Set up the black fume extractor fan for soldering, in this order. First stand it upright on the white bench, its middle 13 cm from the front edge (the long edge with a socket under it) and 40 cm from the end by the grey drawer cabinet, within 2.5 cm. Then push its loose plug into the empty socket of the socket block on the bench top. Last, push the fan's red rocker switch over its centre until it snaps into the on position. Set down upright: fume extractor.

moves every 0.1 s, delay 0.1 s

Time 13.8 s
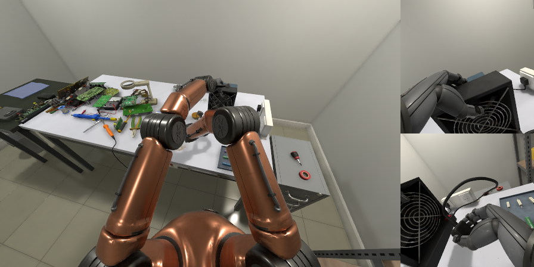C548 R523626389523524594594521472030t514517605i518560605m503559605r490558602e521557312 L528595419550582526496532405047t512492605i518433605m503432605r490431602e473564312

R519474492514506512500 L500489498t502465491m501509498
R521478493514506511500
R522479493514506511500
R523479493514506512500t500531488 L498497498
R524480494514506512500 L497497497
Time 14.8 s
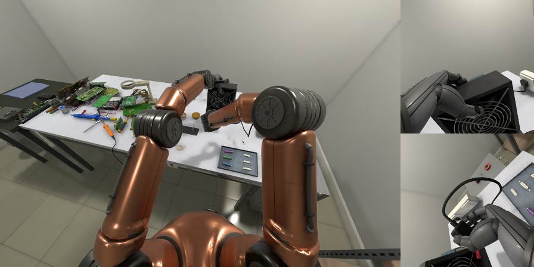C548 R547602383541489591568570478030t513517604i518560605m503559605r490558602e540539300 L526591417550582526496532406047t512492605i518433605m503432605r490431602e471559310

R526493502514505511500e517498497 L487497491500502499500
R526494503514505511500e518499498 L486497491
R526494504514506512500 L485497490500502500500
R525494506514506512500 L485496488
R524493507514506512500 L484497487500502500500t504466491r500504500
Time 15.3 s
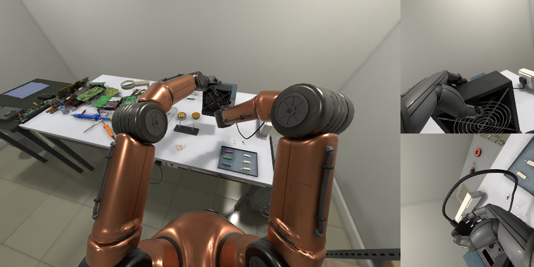C548 R563597384555475579547588495030t513517604i518560605m503559605r490558602e548538298 L518591412552582525493533406047t512492605i518433605m503432605r490431602e461553307

R523493507514505511500 L485497486500502500500
R522494508514505511500 L485497486500502500500
R521495509514506512500 L485496485500502500500
R519495510514506512500 L485497484500502500500
R518496509514505511500 L486497483500502500500
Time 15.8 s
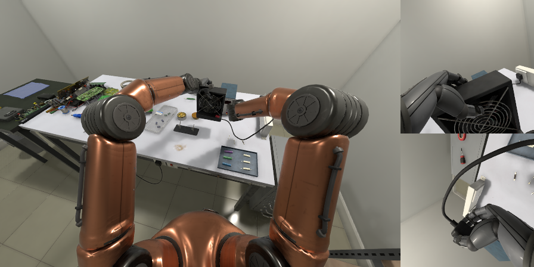C548 R576594389570470565527595516030t513517604i518560605m503559605r490558602e554539298 L510590405552582523490533406047t513492605i518433605m503432605r489431602e451546303

R516496509514505511500 L487497482500502500500
R514498508514506512500 L489497481500502499500
R512500507514505512500 L490497481500503499500
R510502506514505511500 L490497481
R508503506514506511500 L491497480499502500500
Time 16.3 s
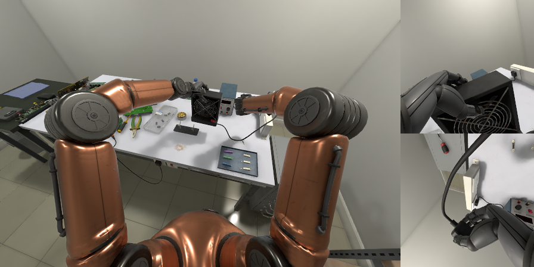C548 R585594393581471550510592537030t513517604i518560605m503559605r490558602e557541300 L505591397553582522487533407047t513492605i518433605m503432605r489431602e440542298

R505504504514506512500 L493497480499502500500
R502505502514505512500 L494497480500502500500
R500506501514505512500 L495497480500502500500
R500507500514506511500t500531489 L496497480500502500500
R500508500514506511500 L497497481500502500500
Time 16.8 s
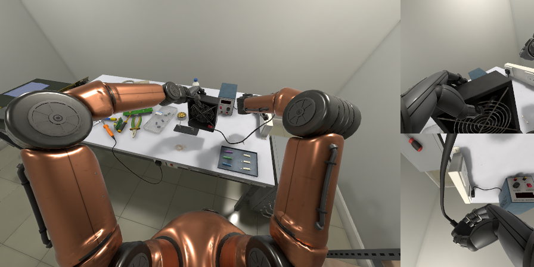C548 R588597396592480533495578562030t513517604i518560605m503559605r490558602e558544302 L501591385554582519483533407047t513492605i518433605m503432605r489431602e433538291

R499508500514505512500 L498498482500502500500
R499507500514505512500 L498500483500502500500
R500507500514506512500 L498502483500502500500
R500507500514506511500 L500506484
R500507500514505511500 L500510486500501499500
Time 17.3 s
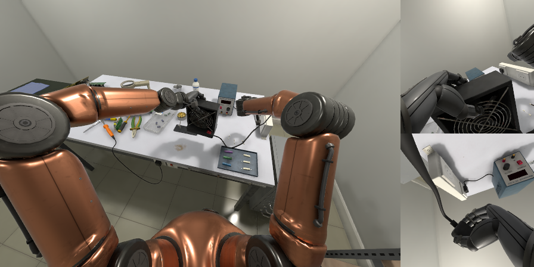C548 R588602396598495519487557581030t512517604i518559605m503559605r490558602e559546304 L499592376554582517480533408047t513492605i518433605m503432605r489431602e427536286

R500507500514505512500 L500512488
R500505500514506512500 L500514490500501500500
R500504500514506512500 L501515492
R500504500514506512500 L500516494500501500500
R500503500513506511500t502531490m501491498r500495498 L500513496
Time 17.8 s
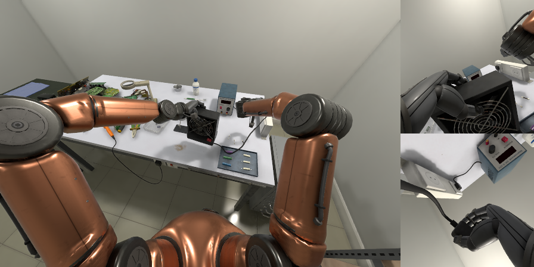C548 R588607396599513509487530595030t512516604i518559605m503559605r490558602e561548305 L500600370555582517479533408047t513492605i518433605m503432605r489431602e424538287

R500502499513505511500e507503500 L499511497
R501501499511504509500 L500507498
R501500499508503507500 L500503499
L499500499
L499499499
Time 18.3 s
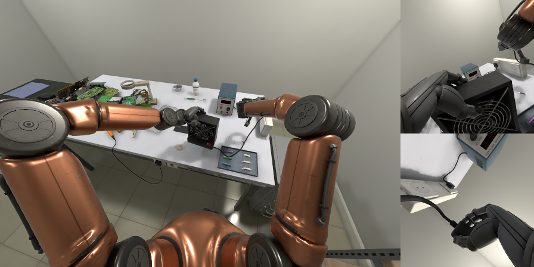C548 R588609396595530505493507599030t512516604i518559605m504558605r489558602e563549305 L500606369555582516478533408047t513492605i518433605m503432605r489431602e422542289

R500499499501500500500 Lt501466491r500504500
hold
hold
L499497499
hold
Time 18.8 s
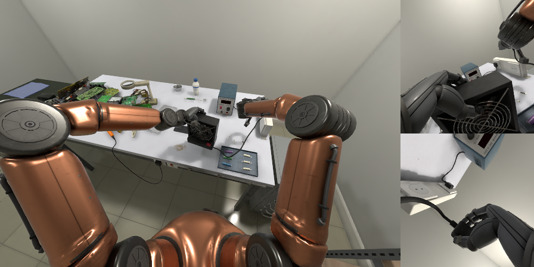C548 R588609396595531505493506600030t512516604i518559605m504558605r489558602e563549305 L500607369555582516478533408047t512492604i518433605m503432605r489431602e422542290

R499498499
L499496498
R500498499t503532489r500496499
hold
hold
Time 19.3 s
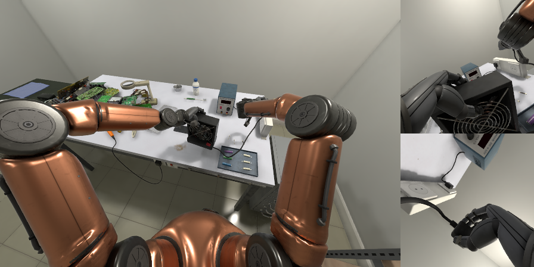C548 R588609396595531505493506600030t512516604i518559605m504558605r489558602e563549305 L500606369555582516478533408047t512492604i518433605m503432605r489431602e422542289

hold
L500504499
L500511500499500499500t504466492i499516498
L499515500498500499500
L499514500498499499500
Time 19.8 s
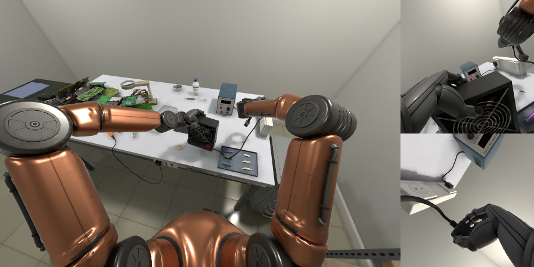C548 R588609396595531505493506600030t512516604i518559605m504558605r489558602e563549305 L500609369556582515478532408047t512492605i518433605m503432605r489431602e422543291

L500513499
L500513499498500500500
L499514500498500500500
L500514500498500499500
L500513500
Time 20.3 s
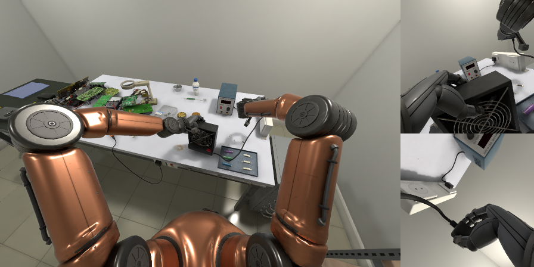C548 R588609396595531505493506600030t512516604i518559605m504558605r489558602e563549305 L500619369556582513480529406047t513492605i517433606m503432605r489432602e421548295

L499512499499500499500
L499510499
L500507499
L500503499
L499503499t501466491i500516497m501509499r500504499
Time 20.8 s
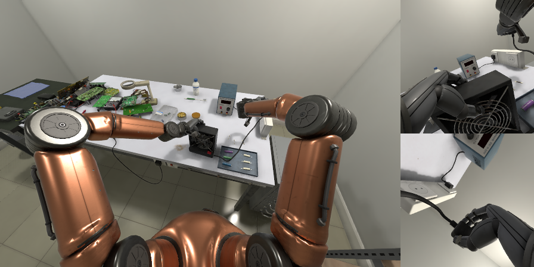C548 R588609396595531505493505600030t512516604i518559605m504558605r489558602e563549305 L500625370557581512480528406047t514492605i517433606m503433605r489432602e420553299

hold
hold
L499498500500500500500
hold
L500498500
Lt499467491
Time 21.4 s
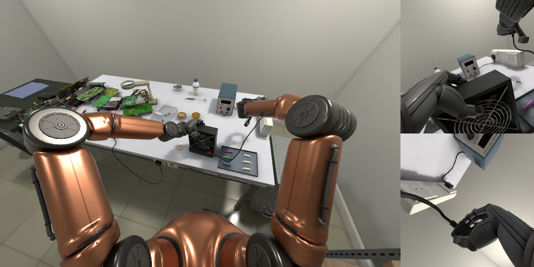C548 R588609396595531505493506600030t512516604i518559605m504558605r489558602e563549305 L500625369557581512480528406047t514492605i517432605m504432605r489432602e420553299

L499497499
hold
L500498500
hold
hold
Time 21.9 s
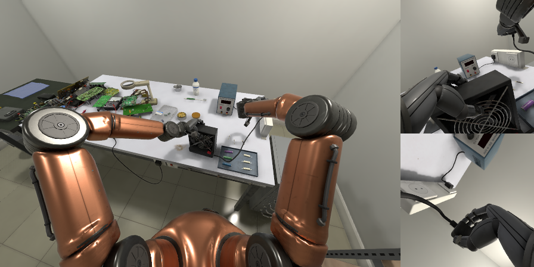C548 R588609396595531505493506600030t512516604i518559605m504558605r489558602e563549305 L500624369557581512480528406047t513492604i517432605m504432605r489431602e420553299

hold
L500500499t500470494i500515498m500508498r501504500
Rt504532489r501496499 Lt499486499i500507500m500504500r500502500
Lt500501500i500499500m500499500r500499500
Lt500502500i500497500m500497500r500497500
Lt500503500i500495500m500495500r500495500
Lt500510499i500487500m500488500r500489500
